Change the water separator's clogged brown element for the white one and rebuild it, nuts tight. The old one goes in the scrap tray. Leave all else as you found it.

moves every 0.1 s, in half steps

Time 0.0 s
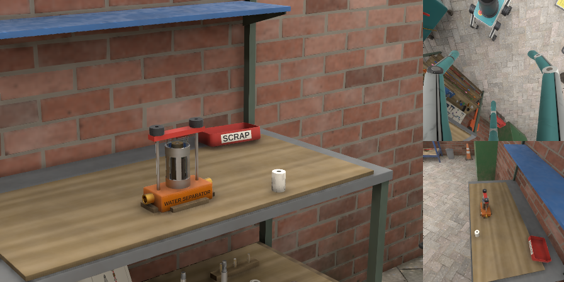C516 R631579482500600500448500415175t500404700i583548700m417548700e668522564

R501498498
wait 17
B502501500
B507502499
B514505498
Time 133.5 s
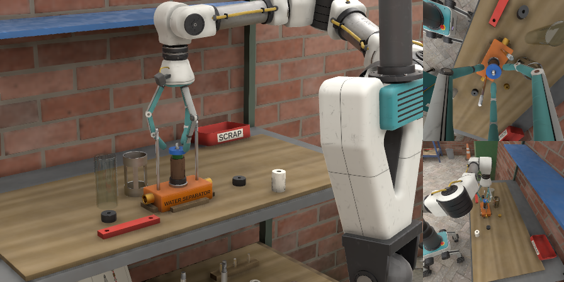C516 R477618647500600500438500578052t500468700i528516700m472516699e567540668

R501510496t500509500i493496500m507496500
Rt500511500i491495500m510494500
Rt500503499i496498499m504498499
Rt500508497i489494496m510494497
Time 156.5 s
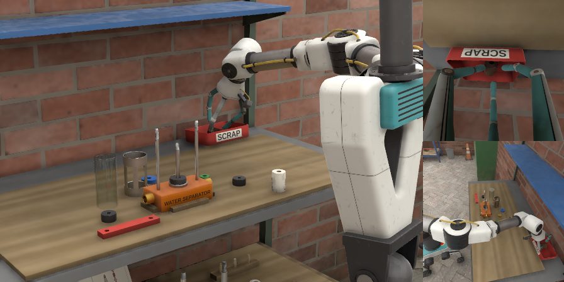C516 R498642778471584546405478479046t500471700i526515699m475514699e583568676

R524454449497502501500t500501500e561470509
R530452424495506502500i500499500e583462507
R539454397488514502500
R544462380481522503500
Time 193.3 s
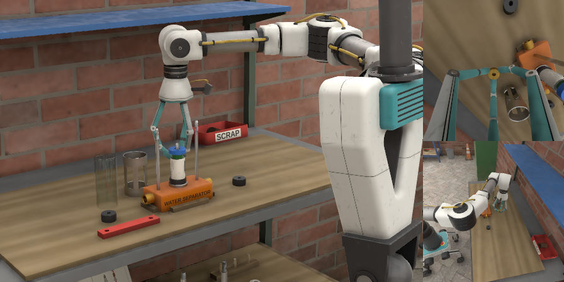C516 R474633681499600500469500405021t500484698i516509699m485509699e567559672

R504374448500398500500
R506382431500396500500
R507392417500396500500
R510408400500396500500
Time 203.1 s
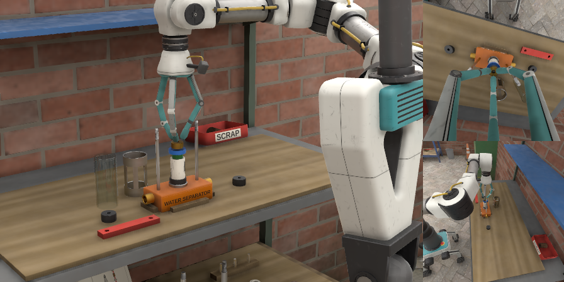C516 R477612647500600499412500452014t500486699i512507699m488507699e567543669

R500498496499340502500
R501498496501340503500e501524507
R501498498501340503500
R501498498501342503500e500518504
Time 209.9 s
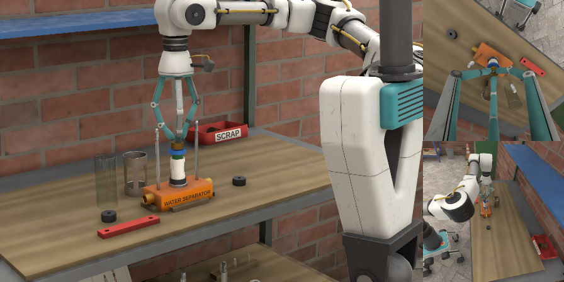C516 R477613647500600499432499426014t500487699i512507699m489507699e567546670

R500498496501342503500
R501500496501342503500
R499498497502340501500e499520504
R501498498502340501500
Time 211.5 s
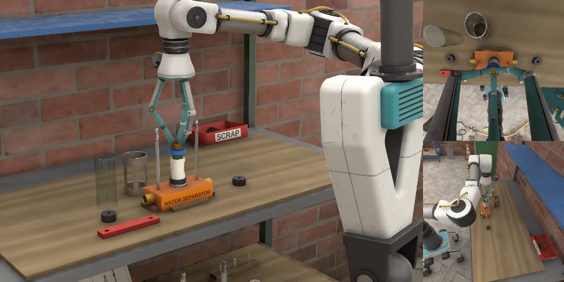C516 R477614647500600499599500512014t500487699i513506699m490507698e565556671

R501508498499626497500e502492501
R501508498499648497500i499501500m498499502e506488500
R501508498499658497500i498501500
R501508498501662498500
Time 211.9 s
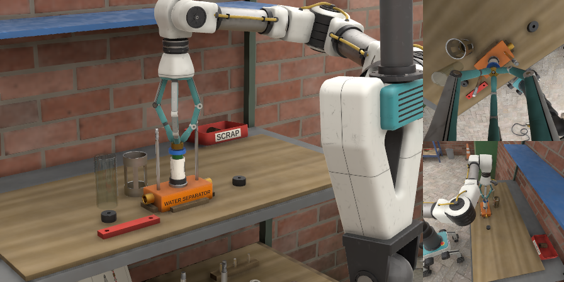C516 R477614647500600499579500438014t500487699i512507699m490507699e566553671

R501510498501662498500m497499502e504488500
R501510498499662497500
R501510498499660497500m497499503
R501510498499662497500m496499503e501488498
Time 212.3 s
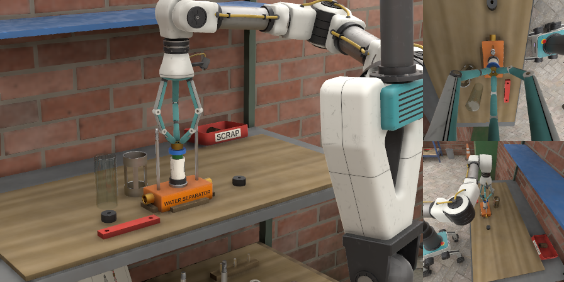C516 R477614647499600499502499400014t500486699i512507699m490507699e566551671

R501510498500662496500e501488498
R501510498500662496500e505482498
R503510499500660496500m495500503
R503510499499660497500i498500501m494500503
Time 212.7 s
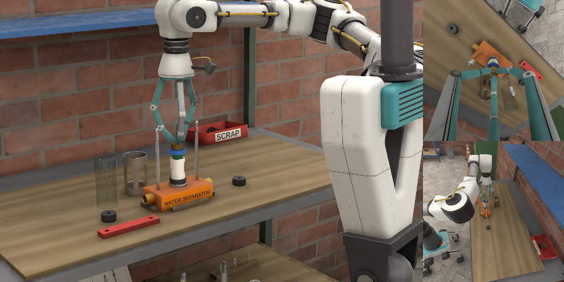C516 R477614647499600499424499435013t500486700i511507699m490507699e567548670

R503510497499662497500i500499500
R503510497499662497500m494500503e504486500
R503510497497662497500m493500502e501480496
R503510497497662497500m493500503e504476495
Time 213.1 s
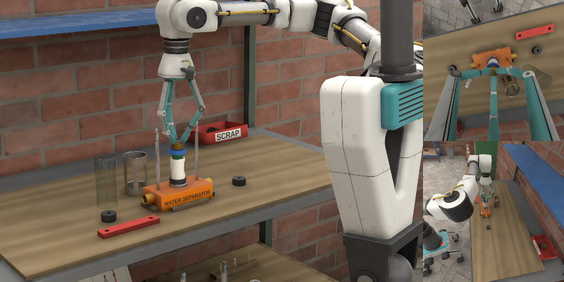C516 R477614647499600500402499518013t500486699i512507700m490507699e567545669

R503510497497662497500m493500503e504478495
R503510497499662497500m493500503
R503512497499660497500
R501510496499660497500m492500503e498486495
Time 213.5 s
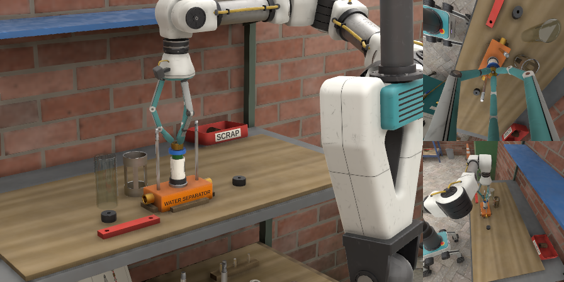C516 R477614647499600500451499587013t500486699i512506699m489506699e567541668

R501510496497660497500e502482494
R501510496497662497500e501476492
R501510496498658499500e503476493
R502510494498638499500m492501503
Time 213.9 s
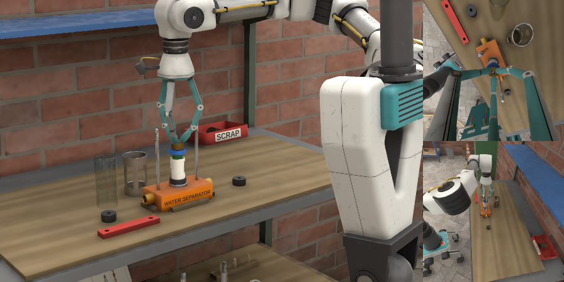C516 R477614647500600500536500593014t500486699i512506699m489506699e567536667

R502508494498610499500
R502500494498570499500
R501490496
R502490494500516500500
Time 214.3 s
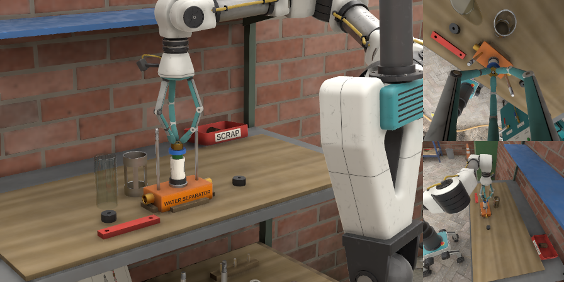C516 R477614647500600499568501573017t500486699i512506699m484507701e567534666

R502490494
Rm504500499
Rm506500498
Rm506499498
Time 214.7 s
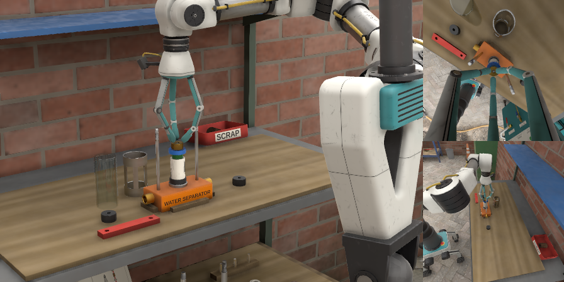C516 R477613647500600499570501572015t500486699i512506699m486507700e568534666

hold
R499498497500486500500
R499498497500462500500
R501498498500426500500e498516506
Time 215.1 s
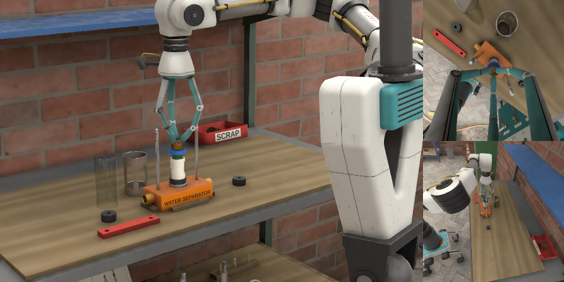C516 R477613647500600499561501579014t500486699i512506699m488506700e568534666

R501498498502390501500
R501498496502364501500e501524509
R501498496501350503500
R501498496501346503500e498528510
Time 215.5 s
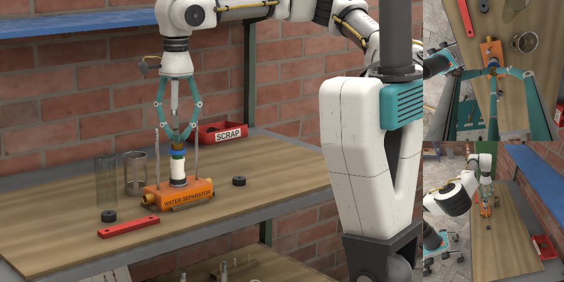C516 R477613647500600500493500600014t500486699i512506699m488506700e567537667

R499498497499344502500
R501498496502344501500e499526508
R501498498502344501500
R501498498501344503500e497524507
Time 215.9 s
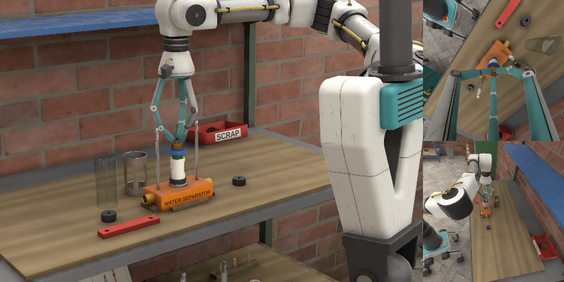C516 R477613647499600499419500559014t500486699i512506699m488506700e567542669

R501498498500344500500
R499498497499342502500
R500498496502342501500e500522506
R500498496501342503500
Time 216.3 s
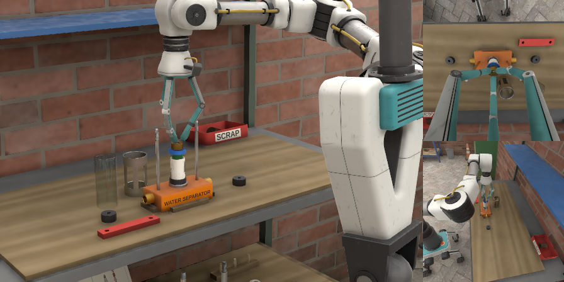C516 R477613647499600499403499475014t500486699i512506699m488506700e567546670

R501498496501344503500
R501498496501344503500e500520504
R501500498502344501500
R499498497502344501500
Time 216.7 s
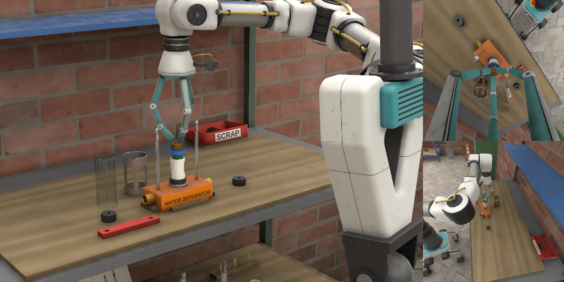C516 R477613647499600499456499410014t500486699i512506699m488506700e567548670

R500500496502342501500e493518501
R499498497502342501500
R501498498501344503500
R501496496501356503500
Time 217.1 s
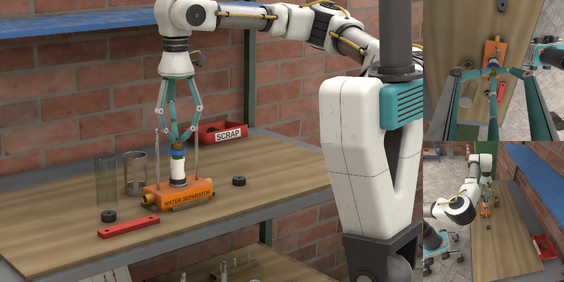C516 R477613647500600499541499409014t500486699i512506699m488506700e566552670

R501496496499378502500e501512503
R501504496500412500500
R499512497500450500500
R499518497500492500500
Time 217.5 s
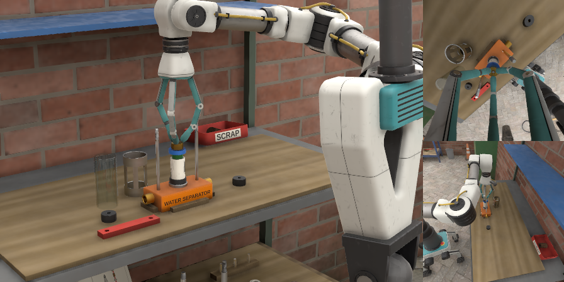C516 R477614647500600499578499438014t500486699i512506699m488506700e566553671

R499514497500532500500
R501510498501572498500
R501510498501606498500
R499510497501632498500i499502501e506492500
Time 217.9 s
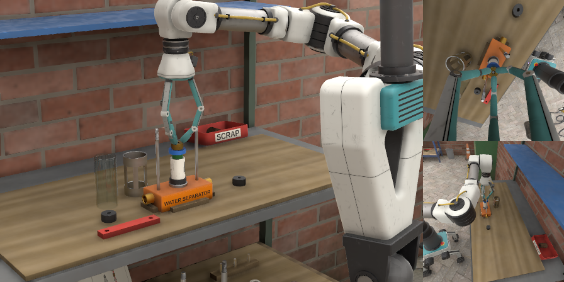C516 R477614647500600499549499413014t500486699i512505699m489508699e566553671

R501510498501644498500e508490501
R501510498499650497500e506488500
R501510498499650497500i499503501m499499501e508490501
R501510498499652497500e506490500
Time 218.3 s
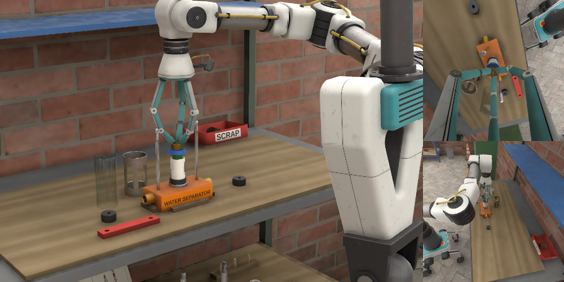C516 R477614647499600499471498404014t500487699i512505699m489507699e566551670

R501510498499652497500m498499501e506490500
R501510498499652497500e504490500
R501510498499652497500i499504502e504490500
R501510498499652497500m498499501e504490500
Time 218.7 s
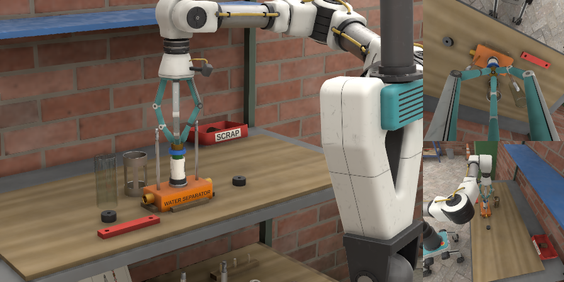C516 R477614647499600499410498457014t500487699i512505699m489507699e567548670

R501510498499652497500e504490500
R501510498499650497500i499505501m498499501e501484496
R501510498500650496500
R503510499500650496500
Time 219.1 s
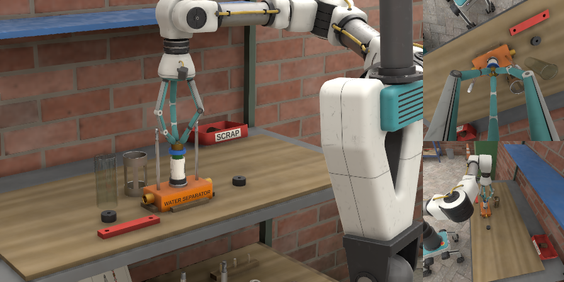C516 R477614647499600499407499537014t500487699i511505699m488507699e567545669

R501510498499652497500i500506501
R503510499499652497500e501484496
R503510499499652497500e501484496
R503510497499640497500i501505502e504480495
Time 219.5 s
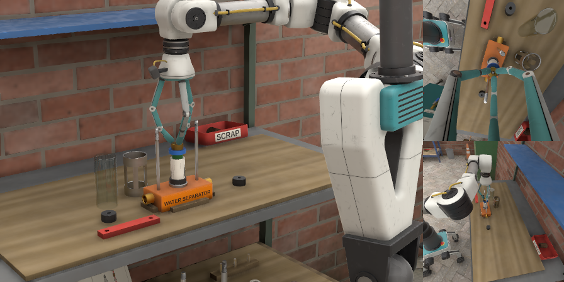C516 R477614647499600500465500594014t500486699i511508700m490508699e567542669

R503510497499620497500
R501504496499588497500i501498500m496497502
R502494494498552499500i500496499m494496503
R500488494t500494500i505499499m487498503
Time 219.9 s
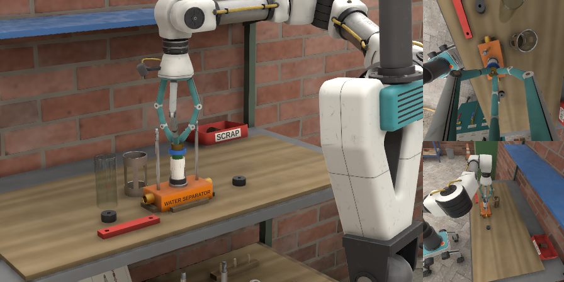C516 R477614647500600499510501599014t500486699i512508700m490508699e567539668

R502488494500510500500t500488500i510504499m480501502
Rm483506500
Rt500495500m496505499
Ri502501500m503503499
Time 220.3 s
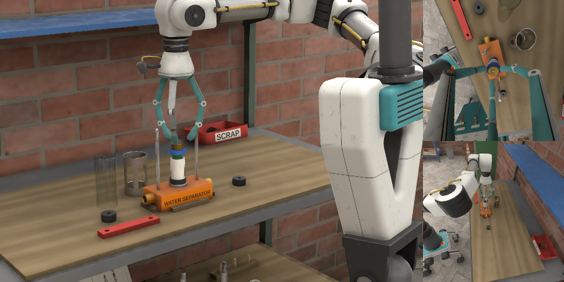C516 R477613647500600500513501599040t500474700i522513699m474512700e567539668

Rm505501499
hold
hold
R500504496
R501516496
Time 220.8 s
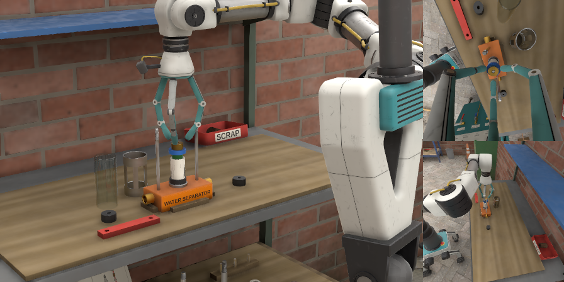C516 R477613647500600500513500599039t500474700i522513699m477513699e567539668

R501524496
R501524498
R499516497t500506500i495497500m505498500
Rt500511500i490494500m510495500
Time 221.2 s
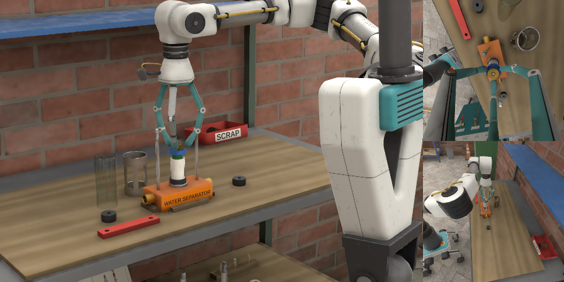C516 R477617647500600500513501599032t500478700i519511700m480511699e567540668

Rt500503500i499499500m501499500
Rt500505498i494496498m506496498
Rt500511496i486492494m513492495
Rt500517494i478487491m521488492
Rt500514496i483490494m517491494
Rt500511497i487491495m513493495
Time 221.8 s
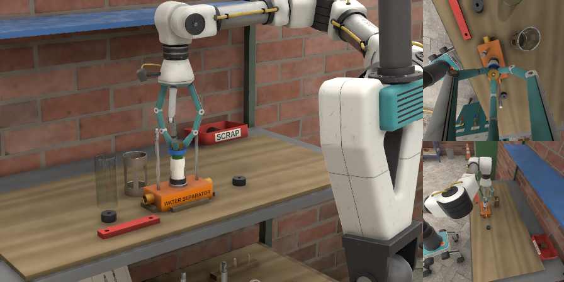C516 R477617647500600500513500599022t500483699i515509699m485508699e567541668

R501498498500514500500
R501498498500540500500m513493496
R501498498500566500500e501486496
R501498498500580500500
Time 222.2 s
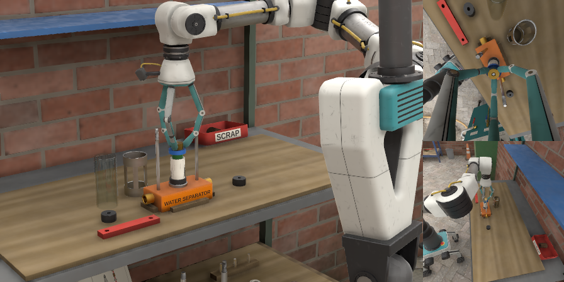C516 R478617647500600499535501594022t500482699i517507699m487510699e567540668

R499496497500572500500i483493495m511490496
R499498497500546500500t500514496i480493494m512488495
Rt500515495i478493493m514485493
Rt500516495i478495493m515483492
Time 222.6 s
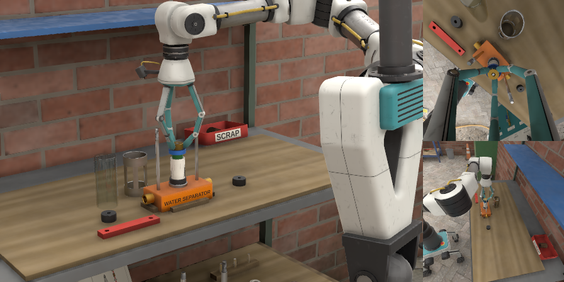C516 R477617647500600499557501582021t500483699i516505699m487511699e567538667

Rm515482492
Ri478496492m514481492
hold
hold
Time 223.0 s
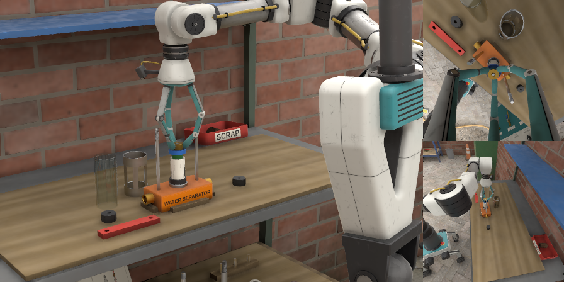C516 R477617647500600499557501582021t500483699i516506699m487511699e567538667

Ri477497493m514480492
hold
R502498494i477497493m513479492
hold
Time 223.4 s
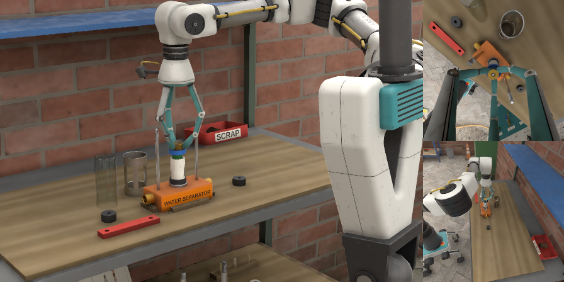C516 R477617647500600499557501582021t500483699i515507699m486510699e567538667

hold
Rt500512496i484496494m512487494
Rt500504499i494499499m504494499
Rt500499500i500501500m499500500
Rt500499500i501501500
R501498496t500498500m498500500
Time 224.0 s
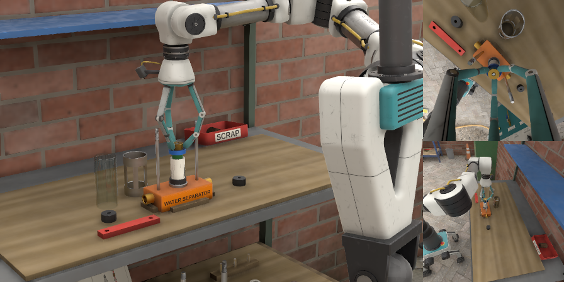C516 R477617647500600499557501582026t500481699i518508699m485511699e567538667

Rt500498500i501501500m498501500
Rt500495500i504503500m495502500
Rt500495500i505505500m495502500
Ri503504500m496501500
Rm498500500
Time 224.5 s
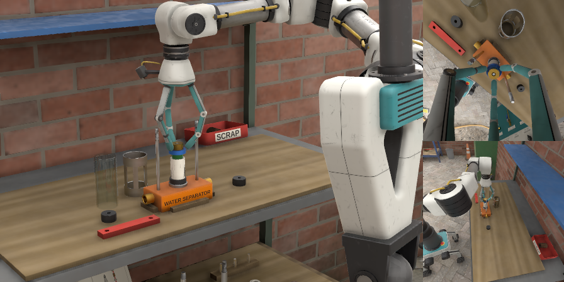C516 R477617647500600499558501582038t500475699i523513699m479513699e567538667

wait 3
R501492498
R501486498
R501474498
R500462496t500496500i503502500m496501500
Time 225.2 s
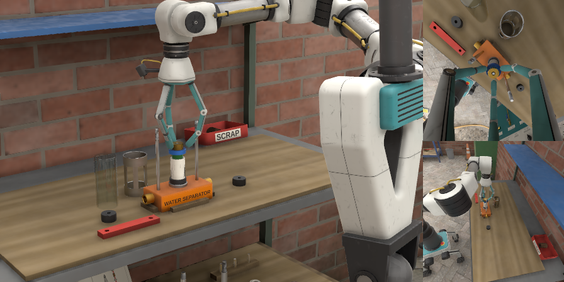C516 R478616647500600499558501582038t500475699i523513699m478513699e568537667

R491436494500492500500t500490500i507505500m492504500
R480414492500484500500t500488500i510506500m490505500
R453408488503470499500i507504500m493504500
R428422482503460499500
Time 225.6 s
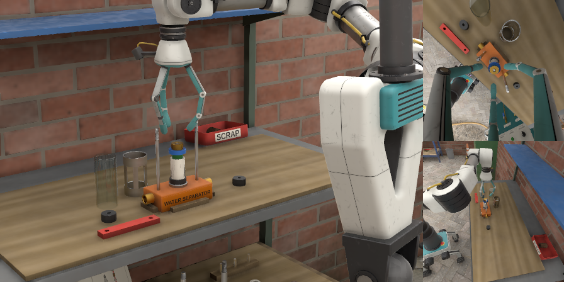C516 R475605647500600499552501586061t500463699i532518699m469518699e565534665

R401454478503454499500e404492449
R387484475500452500500e393508444
R381514474500450500500e390526441
R384532473502450501500e391538439
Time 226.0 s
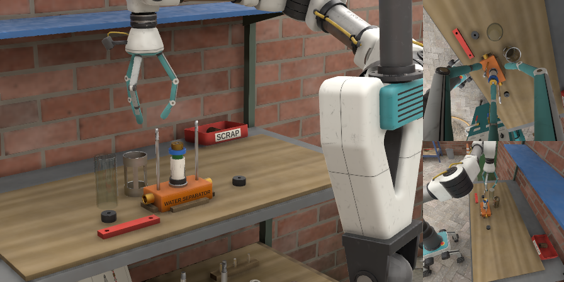C516 R458600643501600499527500596062t500462699i532519699m468519699e549533656

R387546475502452501500e397546435
R395554477501454503500
R413554480501466503500
R437548486501478503500
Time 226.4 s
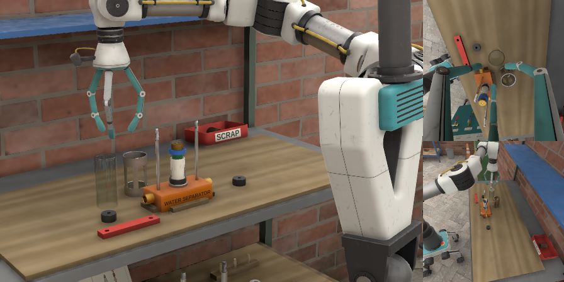C516 R440608640501600500502500600062t500462699i532519699m468519699e532541646

R463530490
hold
R497502497502498501500
R501500496
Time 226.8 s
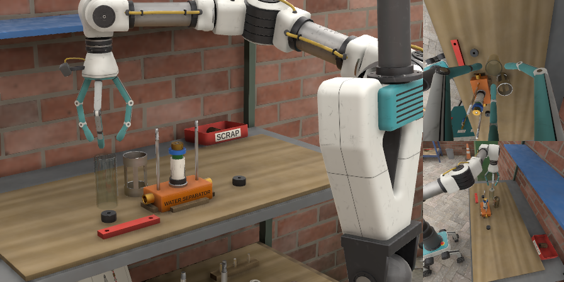C516 R436612639500600500497500600062t500462699i532519699m468519699e528544642

hold
hold
R501504498
R501512498
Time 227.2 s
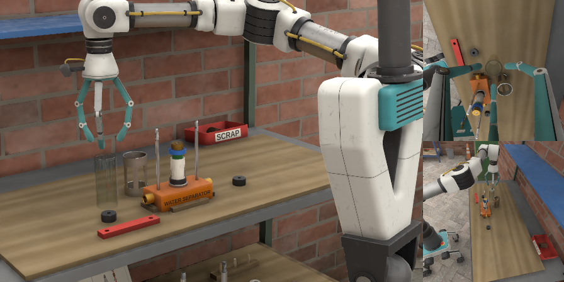C516 R436613639500600500497500600062t500462699i532519699m468519699e528544642

R501526498
R501538498
R501550498
R501554498499500502500
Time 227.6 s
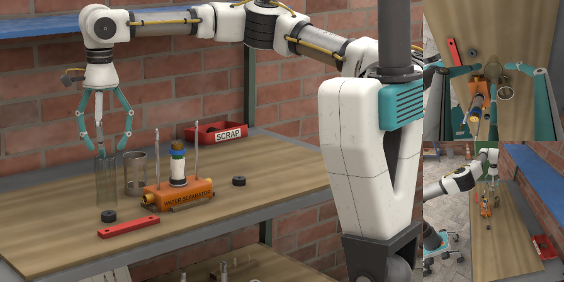C516 R436619639500600500497500600062t500462699i532519699m468519699e528547643

R501546496e499524508
R501532496e499516504
Re496506499
hold
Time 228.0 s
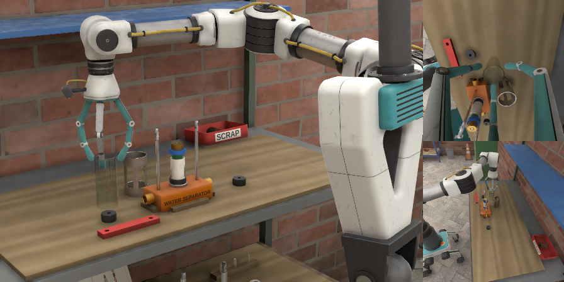C516 R436624639500600500497500600062t500462699i532519699m468519699e528549645

hold
R501500498t500502500i498499500m502499500
Rt500508500i493496500m507496500
Rt500511500i490494500m509495500
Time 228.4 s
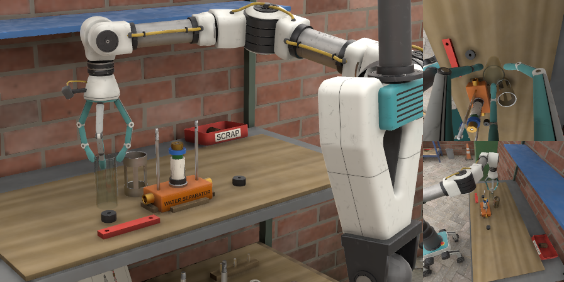C516 R436625639500600500497500600052t500468699i528516700m472516699e528549645

Rt500502500i497498499m503498499
Rt500505499i491495498m509495498
Rt500511497i483491495m517490495
Rt500515496i480489494m520489494
